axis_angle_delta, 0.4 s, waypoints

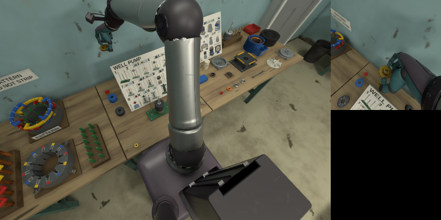R 674 70 337, -8 26 -96, 96 28 0, 24, tips 17 20 107, 16 73 107, 6 45 63, -10 43 56, -22 42 51. Base. Head -31 60. Camera 0 120 779, 43 -25 -87, -51 -86 0

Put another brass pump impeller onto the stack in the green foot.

position: -5.3 -2.6 -1.8; rotation: 0.02 0.01 1.00 19.9; gripper: 0.9; thumb: 0.1 0.9 -0.2; index: 0.1 -0.8 -0.2; middle: 0.0 0.0 0.0; ring: 0.0 0.0 0.0; little: 0.0 0.0 0.0
